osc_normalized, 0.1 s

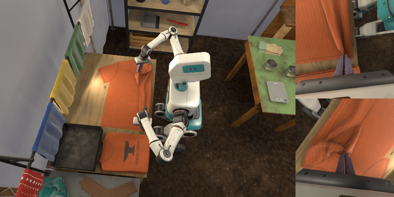R 404 -271 843, 21 12 -97, 83 50 24, 4. L 306 256 838, -6 0 -100, -100 -1 6, 3. Base. Camera 306 747 2304, -1 -46 -89, -99 -9 6

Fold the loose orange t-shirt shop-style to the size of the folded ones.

[0.004, 0.001, 0.053, -0.008, 0.014, -0.018, 0.91, -0.002, 0.000, 0.010, 0.002, 0.019, 0.003, 0.97, 0.000, 0.000, 0.000]
